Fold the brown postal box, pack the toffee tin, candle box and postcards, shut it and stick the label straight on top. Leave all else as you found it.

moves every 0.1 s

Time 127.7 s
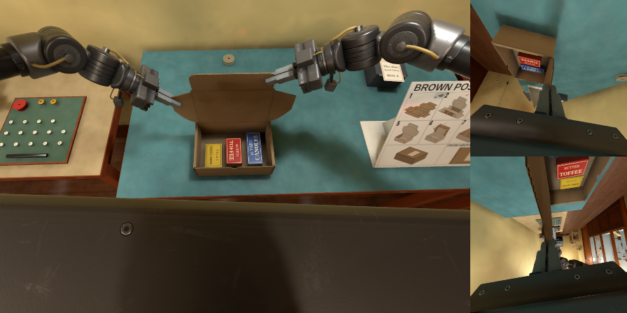C566 R522616355413549508502518402002e626570308 L459641356572570501499500600002e372569310

R500505487538500501500e522514474
R500507487542500501500
R500509489542500502500
R500511490542500502500 L501500500
R500512492542500501500
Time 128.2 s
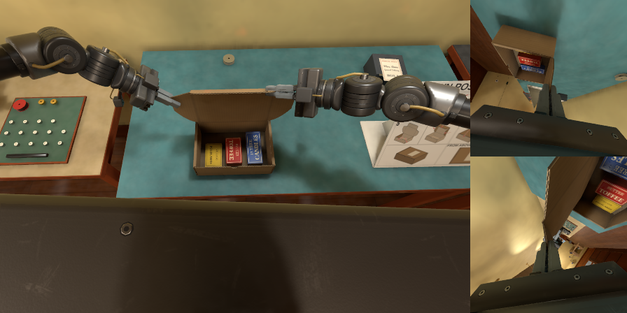C566 R522619350413534536501573432002e635581294 L459641356572570501498500600002e371569310

R500513493542500501500
R500514494542500501500e494535479
R500514496542500501500
R499514499543500500500
R499514501543500500500
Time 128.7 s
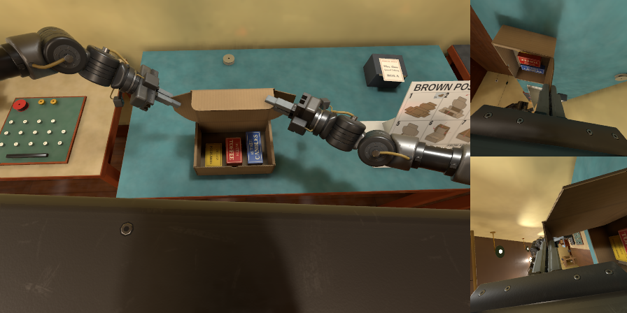C566 R522626348412497548500600505002e632598284 L459641356572570501498500600002e371569310

R499513502541501501500
R499511502535501501500
R499508502526501500510
R500502500507501500508
R501496497488501500521e511490500
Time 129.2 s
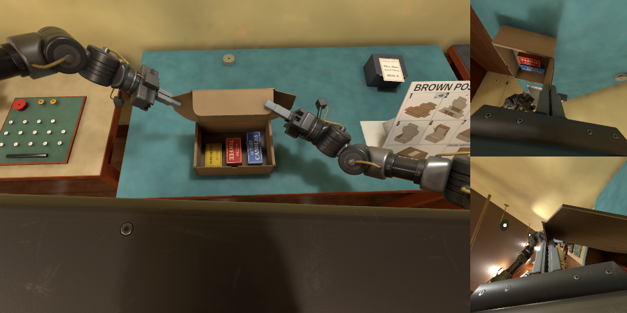C566 R522630348413478544499591542010e623608282 L459641356572570501498500600002e372569309

R506490494473501499500e524477497
R512488491465500499521
R521485489461500499500
R527486487460500499504
R529489490460502499500
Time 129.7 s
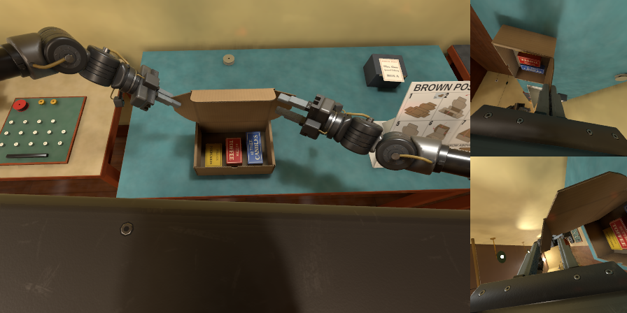C566 R531624343413509548500598482036e638593279 L459641356572570501498500600002e372569310

R525496494461505498500
R522502499461507498500
R521506502461508498503e511469506
R521508503461508498500e507469511
R521508503461508497500
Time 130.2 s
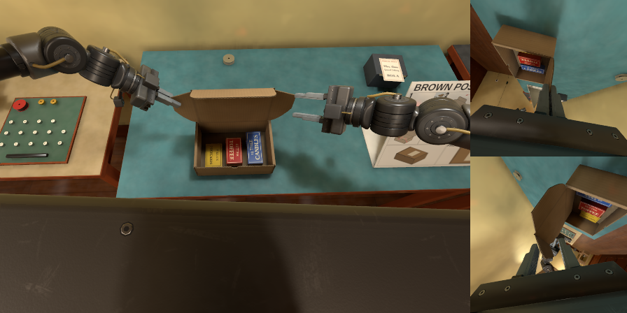C566 R542626343420543541496565424039e646576279 L459641356572570501498500600002e372569310

R521508503461508497500
R520508503460509497504
R520508503460509497500
R518508504461508497500
R516507505461508498500
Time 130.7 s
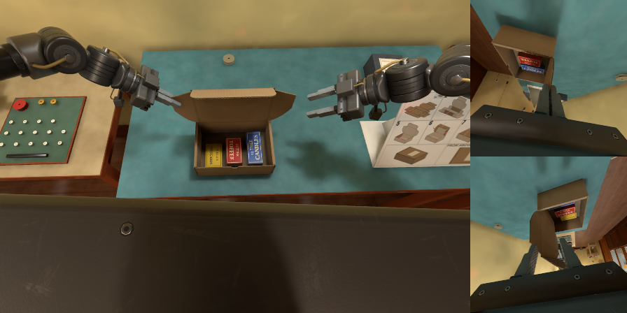C566 R552630345426566515484504401043e644567288 L459641356572570501498500600002e372569310

R512505509465506498500
R505501521485495497500e476488534
R497499531508484498500
R488504529517482499500
R480512519512488500496
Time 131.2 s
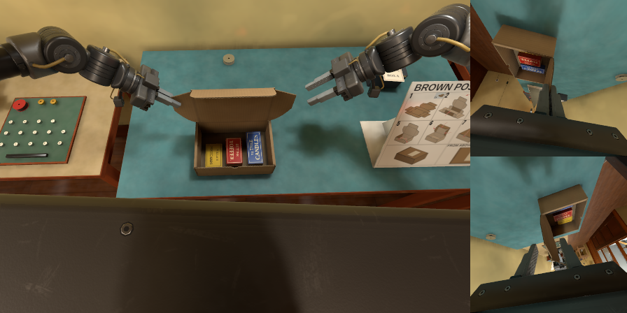C566 R552631356428570499498496400043e634563303 L459641356572570501498501600002e372569309

R475519509506494500500
R475522503503498500482
R478521500
R482517499500501500470
R490510499
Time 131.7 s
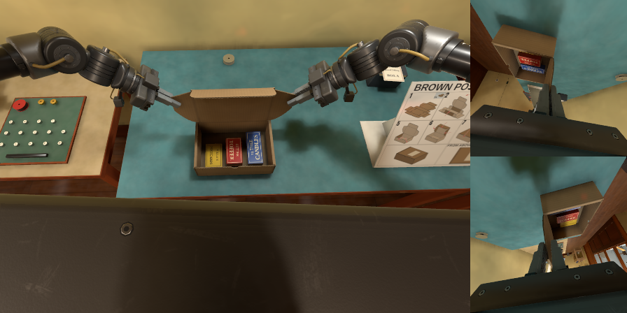C566 R541641357428570499501500400005e625569309 L459641356572569501498501600002e372569309

R496504499500500500500
hold
hold
hold
R499502493503508501500 L501501494503492500500
R498503487506517501500 L502502488506483499500
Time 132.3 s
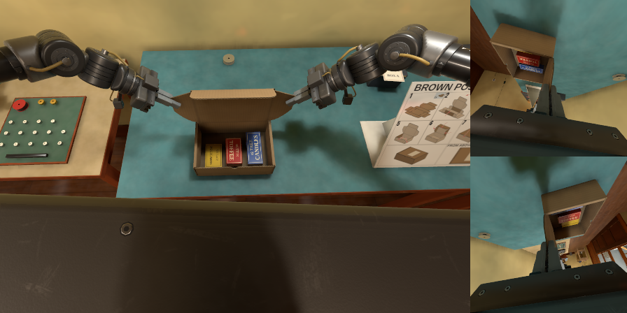C566 R541641356428570505495502400002e626570307 L459641354571570507492498600002e370569308

R497503481509524502500 L503502482509476498500e474513465
R496504480509526503500 L504503480509474497500e479515467
R495505482508527505500 L506504482509473496500
R493505483507527506500e512526469 L507504484508473495500
R492505484507527506500e504530473 L509504485507473494500
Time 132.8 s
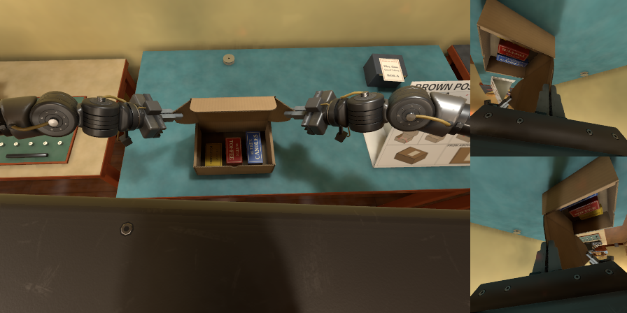C566 R539642347438562547450516415002e638581289 L460642346561562549448484584002e361578292

R492505484507527507500e497538473 L510504485507473493500
R491504486505526507500 L511503487505473493500
R490503489503526507500 L512502489504473492500
R488501492502526507500 L513501492502473492500
R487501493501526508500 L514501493501474492500
